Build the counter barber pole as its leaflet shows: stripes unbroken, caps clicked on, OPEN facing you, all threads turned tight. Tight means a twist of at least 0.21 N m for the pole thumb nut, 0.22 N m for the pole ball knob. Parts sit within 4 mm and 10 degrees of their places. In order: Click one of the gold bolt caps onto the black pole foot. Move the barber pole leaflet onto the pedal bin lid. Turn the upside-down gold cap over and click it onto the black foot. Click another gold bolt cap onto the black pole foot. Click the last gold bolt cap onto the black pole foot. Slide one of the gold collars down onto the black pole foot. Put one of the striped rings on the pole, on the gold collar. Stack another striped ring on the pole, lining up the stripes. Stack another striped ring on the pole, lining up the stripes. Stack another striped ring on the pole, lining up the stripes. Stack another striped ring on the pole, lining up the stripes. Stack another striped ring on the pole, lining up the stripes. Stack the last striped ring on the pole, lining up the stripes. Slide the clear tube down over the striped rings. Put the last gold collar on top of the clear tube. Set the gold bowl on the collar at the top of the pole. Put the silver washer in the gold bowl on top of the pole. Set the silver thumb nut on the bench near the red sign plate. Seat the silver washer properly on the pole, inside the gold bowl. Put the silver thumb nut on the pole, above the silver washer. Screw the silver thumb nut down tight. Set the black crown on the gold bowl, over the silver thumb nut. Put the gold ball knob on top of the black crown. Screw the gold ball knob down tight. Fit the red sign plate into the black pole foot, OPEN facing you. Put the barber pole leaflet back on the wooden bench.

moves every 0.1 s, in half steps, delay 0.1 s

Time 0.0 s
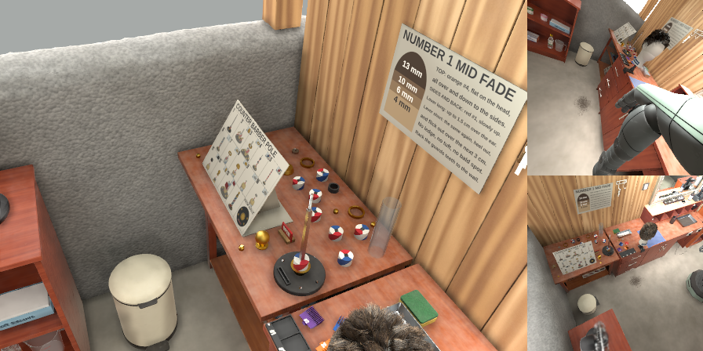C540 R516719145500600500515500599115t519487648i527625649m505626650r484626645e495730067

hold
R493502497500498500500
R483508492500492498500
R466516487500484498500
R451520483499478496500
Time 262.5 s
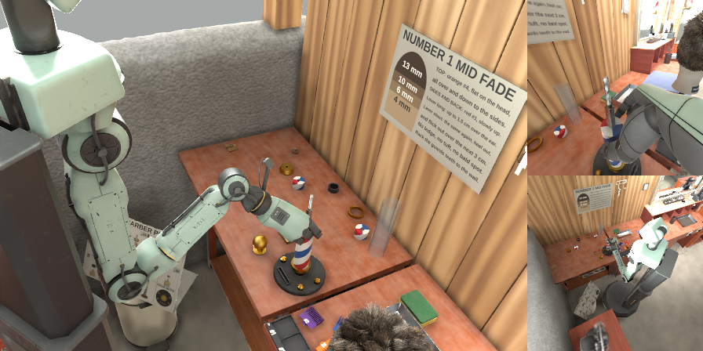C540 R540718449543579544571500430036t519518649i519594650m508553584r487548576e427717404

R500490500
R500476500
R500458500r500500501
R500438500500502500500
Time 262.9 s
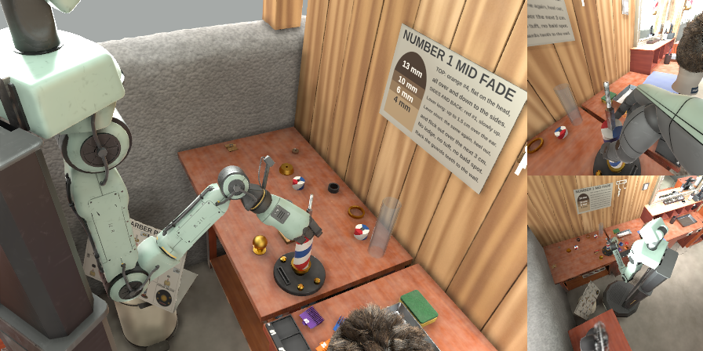C540 R540714449543579544571500430036t520518649i519594650m508552589r487548579e430717405

R496424498499506499500
R493414498499510499500
R490404504497514500500t500499500i500502500
R490394510496516498500
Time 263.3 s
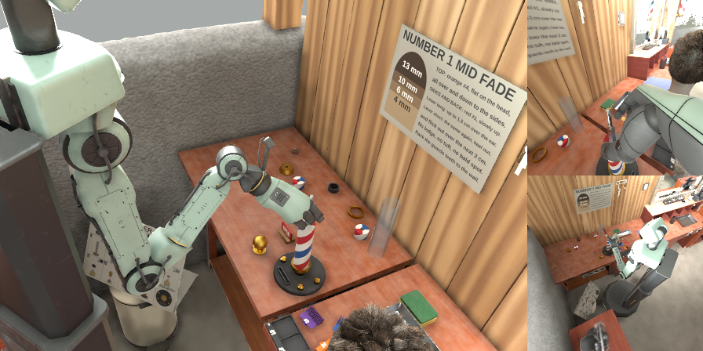C540 R539696449547578541567499426036t520518649i519594650m508552589r487548580e442716414

R497410535494506497500
R513448578494486497500
R524486608496470496500
R531514619497462497500
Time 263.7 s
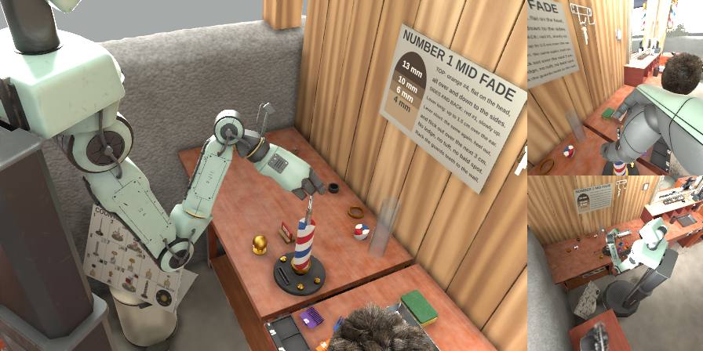C540 R540681457549579538567495426037t519517649i519596650m508552589r487548580e453712425

R531532616499458496500
R532540610499456496500
R529546607500456497500
R529552607502456496500
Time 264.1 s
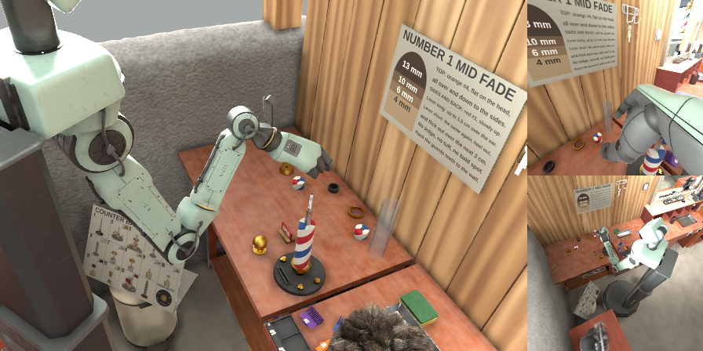C540 R547688486535579550588491453037t519517649i519596650m508552589r487548580e455710429

R526560607503456494500
R522568605503454494500
R516576600502454496500
R512584592502456496500
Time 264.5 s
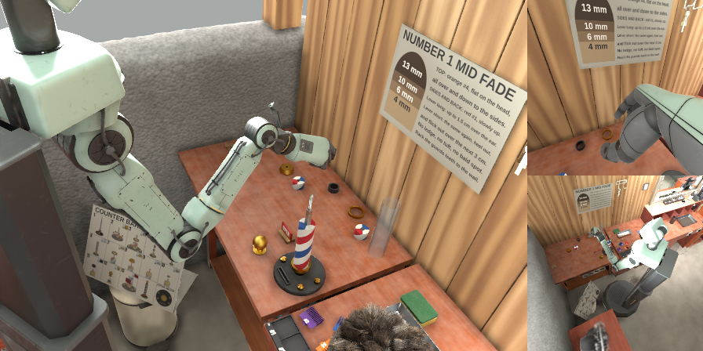C540 R551702510518579559598488485037t519517649i519596650m508552589r487548580e457710430

R505592585504458496500
R499600578504460496500
R495602571504462496500
R492602565503462497500
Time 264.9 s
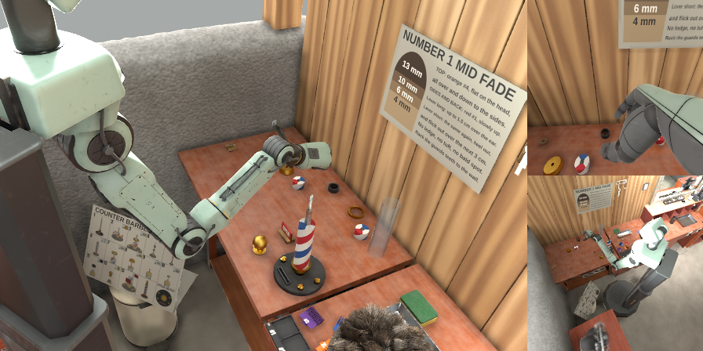C540 R552719527503578562598486513038t519517649i519596650m508552589r487548580e459709431

R491598558503466497500
R491588549504472499500
R493582542504476499500
R495574530501482499500
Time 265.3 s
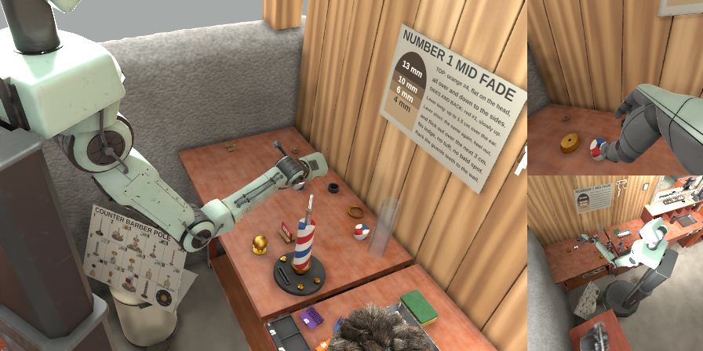C540 R549742542486577562590484540038t519517649i519596650m508552589r487548580e467704437

R497570514501490499500
R498554504
R501536499
R500518497
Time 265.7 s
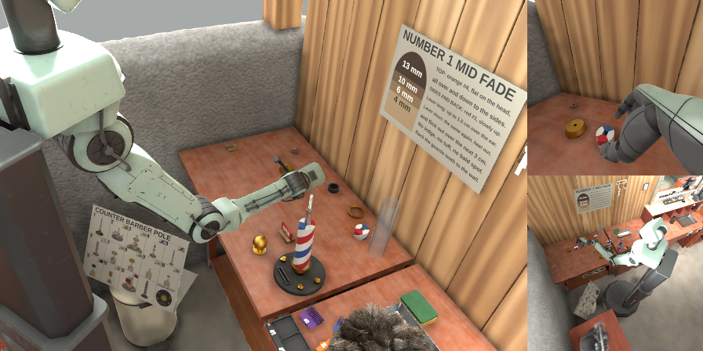C540 R548755545482577561587484546038t519517649i519596650m508552589r487548580e469702439

hold
hold
hold
R501506510
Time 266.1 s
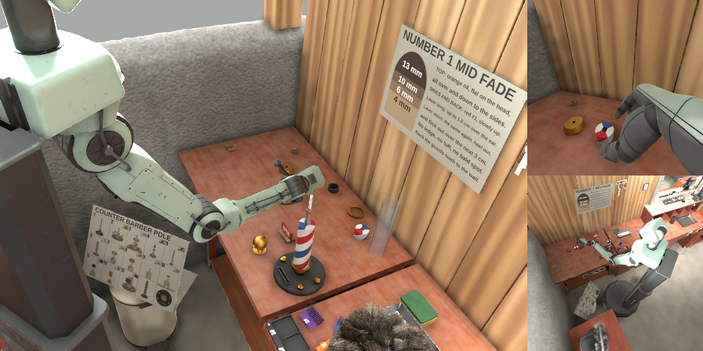C540 R548757545483577561587483546038t519517649i519596650m508552589r487548580e470702439

R501510521
R499516531500498500500
R499522534
R499526523
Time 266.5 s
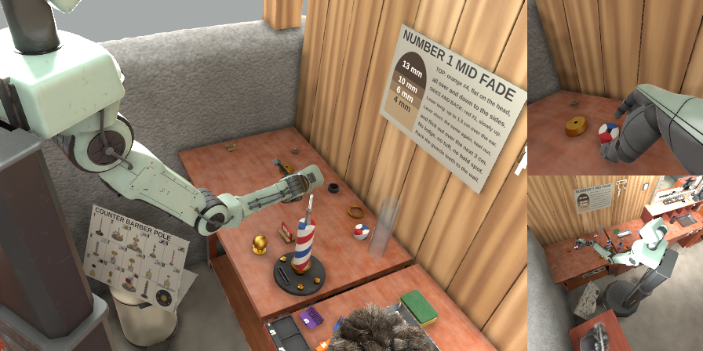C540 R548760550482577561587483547038t519517649i519596650m508552589r487548580e472699443

R500528508
R500524500
R500514500
R500508500
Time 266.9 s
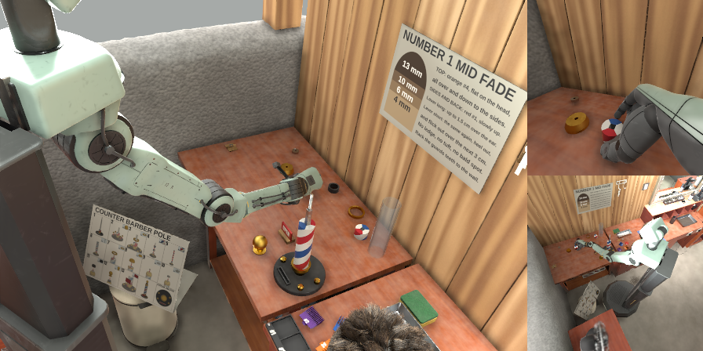C540 R548765552482577561587483546037t520517649i519596650m508552589r487548580e476695447

hold
hold
Rt499502500i500498500
Rt499505500i500495500
hold
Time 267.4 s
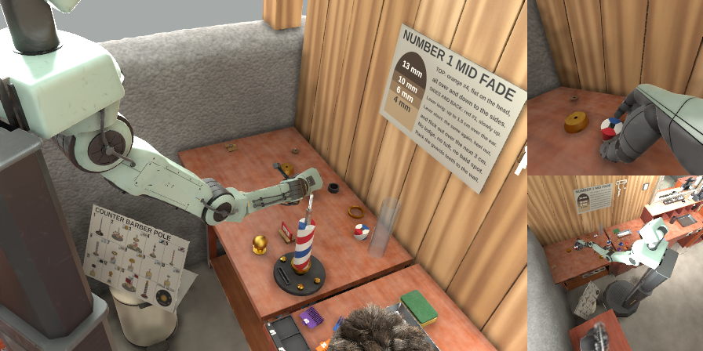C540 R548765552482577561587484547037t521517649i519594650m508552589r487548580e476695447

Rt499505500i500495500
Rt499504500i500495500
Rt499504500i500495500
R500502500t498504500i500496500
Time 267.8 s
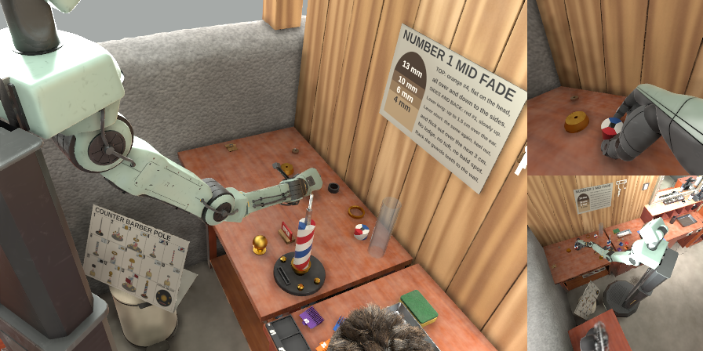C540 R548766552482577561587484547028t521523649i520588650m508552589r487548580e476695447

Rt499504500i500499500
Rt499502499i501497499
Rt499506499i501493499m500500498r500500497
Rt499509498i501490498m500500496r500500496
hold
Rt499511499i501491499m500500496r500500496
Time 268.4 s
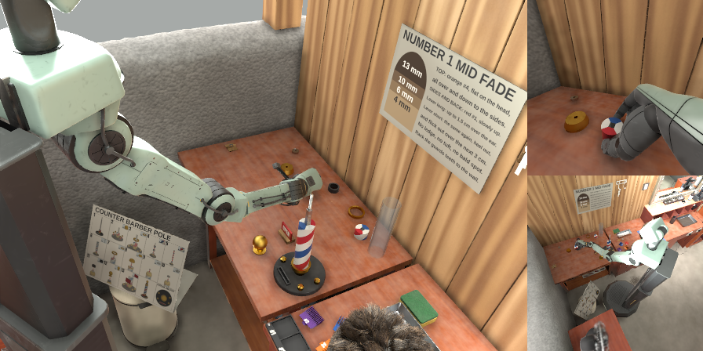C540 R548766552482577561587484547025t521524649i520585650m508552587r487548577e476695448

Rm500500496
R500500500m500500496r500500497
R500494500t499510498m500500496r500501497
R500488500
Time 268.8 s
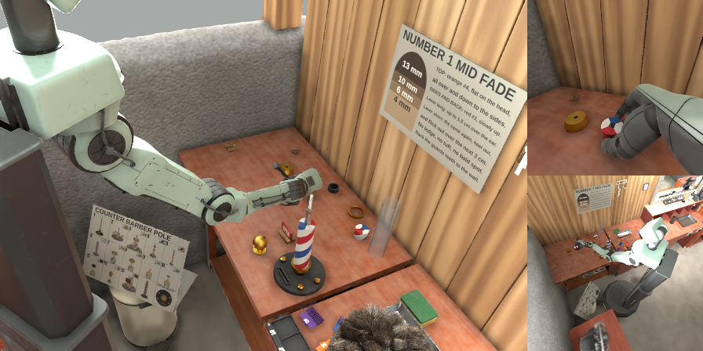C540 R548766552482577561587484547025t521525649i520586650m508552582r487548573e476695447

R499478501t500506499i501493499m500500496r500501497
R499472501t501505499i501494499m500501498r500501498
R500472500t501506499i501493499r500501498
R500476500t501508499i501492499m500501499r500502498
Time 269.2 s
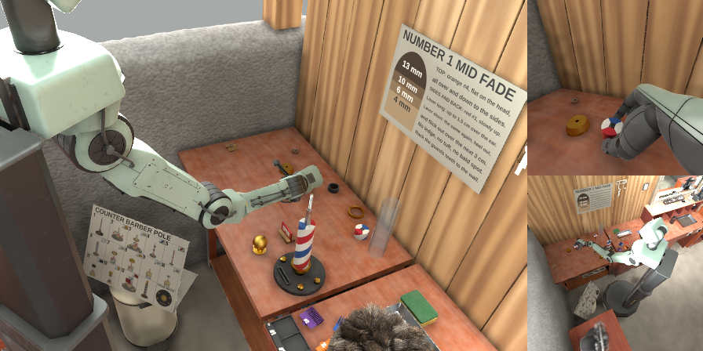C540 R548761552482577561587483546025t520524649i520586650m508553577r487550569e474697445

R500486500t501509498i501491498
Rt501510498
Ri501491498
Rm500501499
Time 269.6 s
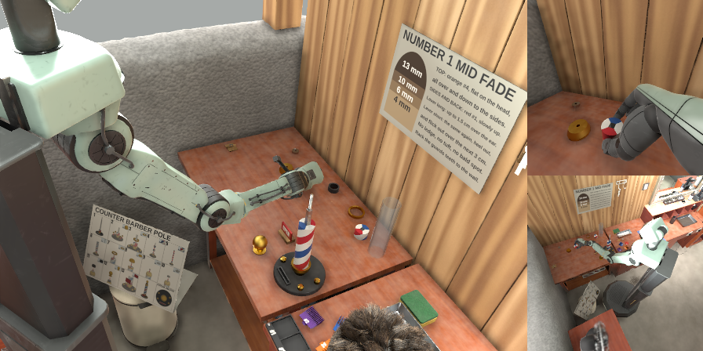C540 R548758552482577561587483547025t520525648i520585650m508554576r487552568e473698445

R500498497
R500490489500502500500
R502478479500506500500
R503464465500508500500
R503456451500512500500
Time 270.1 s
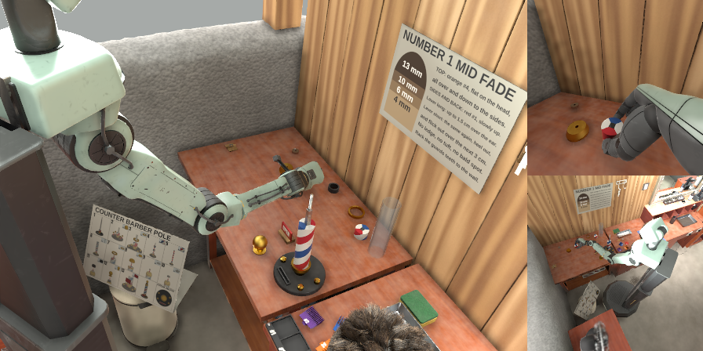C540 R548756550483577561588483545026t520525648i520585650m508554576r487552568e471700442

R502448441500514500500
R502442438500516500500
R501438436501518501500
R500432429501522501500
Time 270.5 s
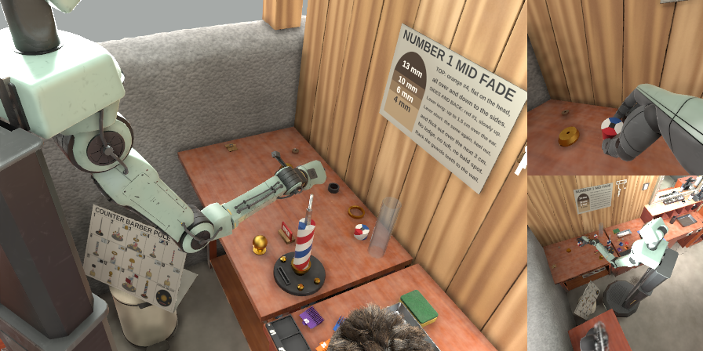C540 R549745538490577563592483535026t520525648i520585650m508554576r487552568e463707433

R497428423499526501500
R496424419499530501500
R495420415500534500500
R492416412500536500500
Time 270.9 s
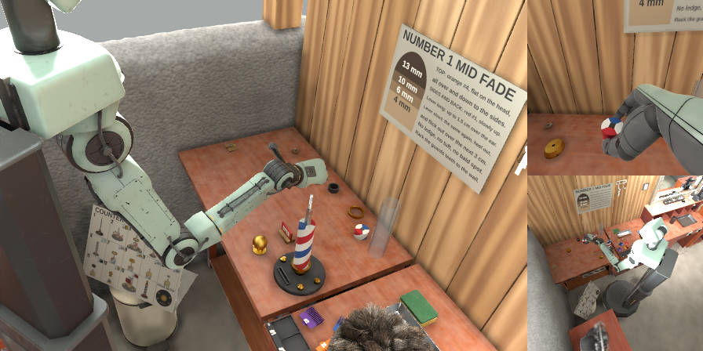C540 R549729521503577564597484516026t520525648i520585650m508554576r487552568e454712424

R489414412499540501500
R489414412499544501500
R486414412499546501500
R485414413497548500500
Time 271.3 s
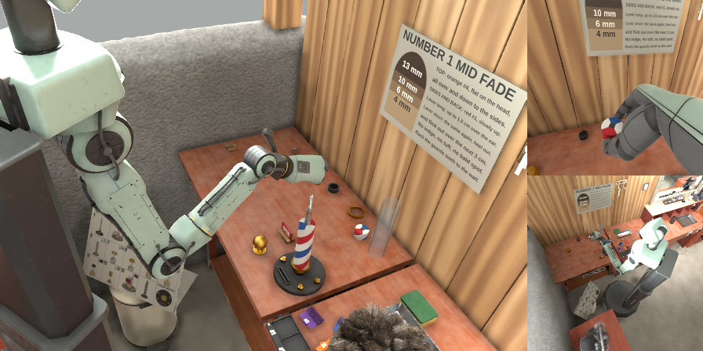C540 R548707498525577559597484481026t520525648i520585650m508555576r487552568e446714419

R485414413497550500500
R485414413499550501500
R486414412499550501500
R486416412499550501500
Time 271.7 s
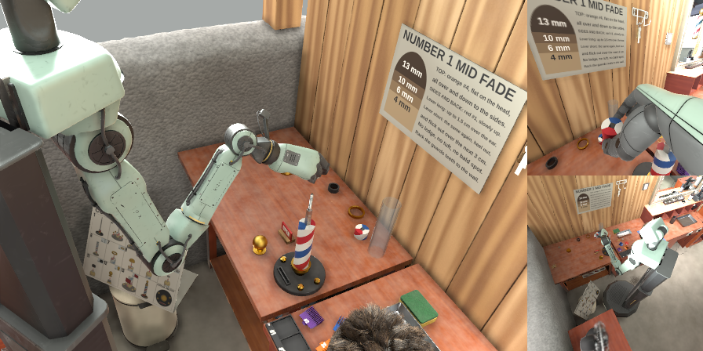C540 R545691480543577548585484450026t520525648i520585650m508555576r487552568e448714422

R486422412497550503500
R485438416497546503500
R484458424499542501500
R488494443497532500500t502510499
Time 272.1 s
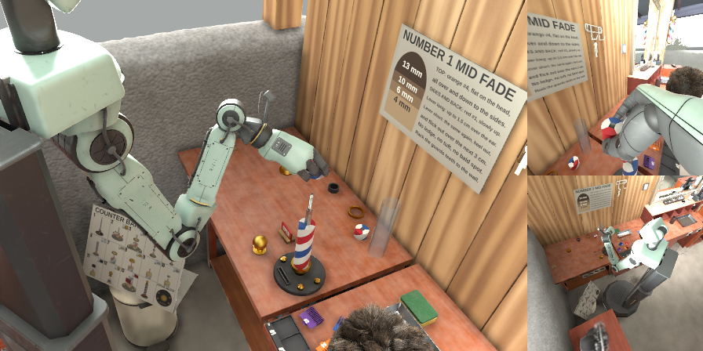C540 R543674460557577530562484423026t520525648i520585650m508555576r487552568e455710431

R491530464496518501500
R495542483497508503500
R497532494
R500518500
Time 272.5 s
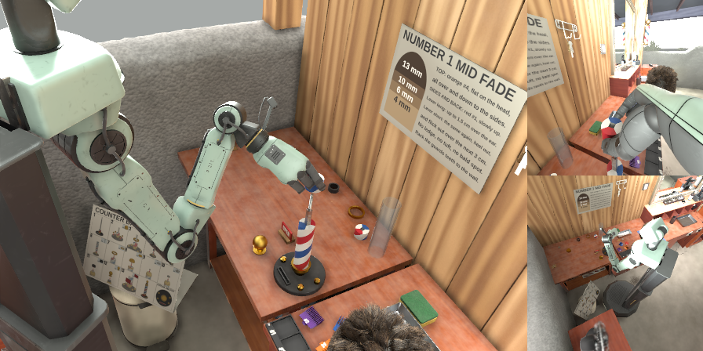C540 R541677450560577520548484414026t521525649i520585650m508555576r487552568e453711428

hold
hold
R499500501
hold
R499508499
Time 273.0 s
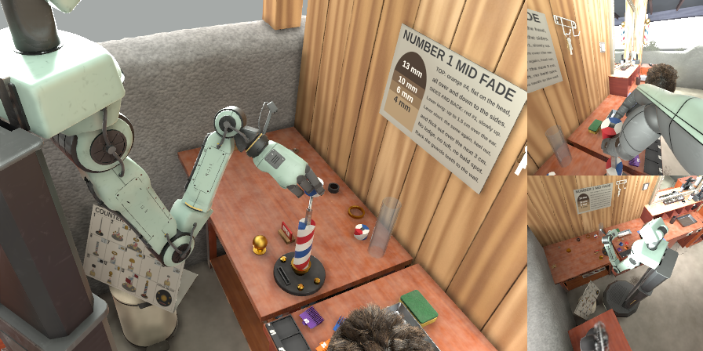C540 R540680450560577519548484414026t521525649i520585650m508555576r487552568e451712427

R499518499500500497500
R499524499
R499528499
R500538500
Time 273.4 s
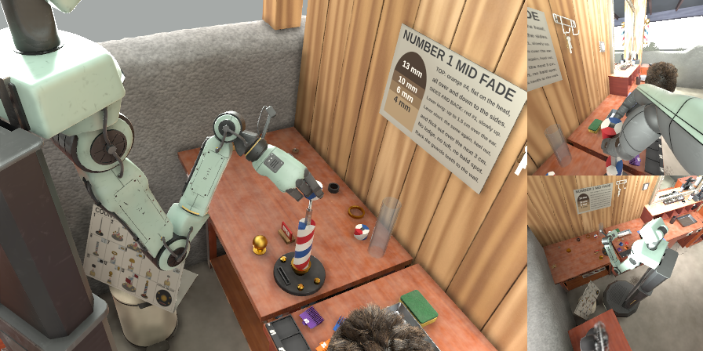C540 R540684450561577519548483414026t521525649i520585650m508555576r487552568e447713423

R500546500
R500544500
R500536500
R500530500
